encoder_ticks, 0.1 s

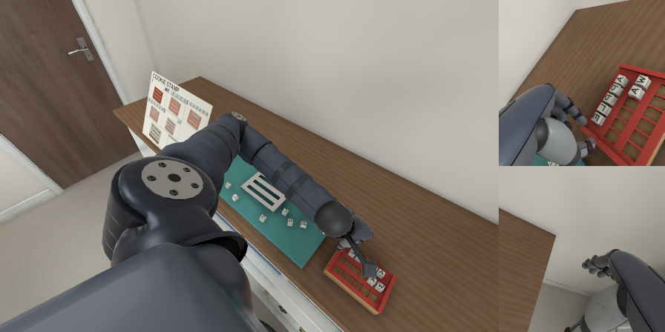R joints 114 52 -75 114 84 -97 61, 486 -198 470, 0 0 -100, 100 0 0, 96, tips 15 -12 123, 21 106 124, 4 106 125, -13 107 122, -28 104 102. L joints 60 48 -92 125 23 -71 77, 445 125 75, 0 1 -100, -98 21 0, 10, tips 15 -29 124, 15 -65 126, 7 -44 71, -10 -40 63, -22 -40 57. Torso joints 820. Base. Head 59 47. Camera 92 68 651, 35 58 -73, 85 -52 0
3341,2636,1196,3341,3007,939,2737,96,15,-12,123,21,106,124,4,106,125,-13,107,122,-28,104,102,2732,2594,999,3474,2308,1240,2919,10,15,-29,124,15,-65,126,7,-44,71,-10,-40,63,-22,-40,57,820,0,0,2048,2716,2584

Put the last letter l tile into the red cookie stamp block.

3341,2637,1196,3341,3006,939,2736,96,15,-12,123,21,106,124,4,106,125,-13,107,122,-28,104,102,2770,2761,961,3487,2379,1458,2739,11,15,-30,124,15,-64,126,7,-44,73,-10,-40,65,-21,-40,58,820,0,0,2048,2715,2584
